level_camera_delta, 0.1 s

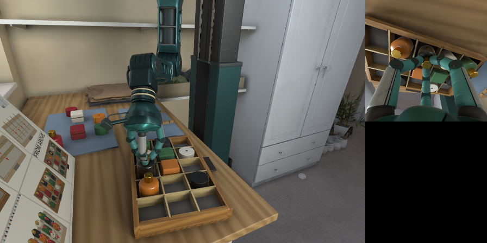R -93 333 485, 0 100 0, -4 0 100, 17, tips 0 -16 152, 15 9 152, -14 8 152. Base. Camera 1179, 1 42 91, 100 -3 0

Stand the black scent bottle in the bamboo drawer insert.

R500511500500500500485t500508496i490492494m509494495 B500500500
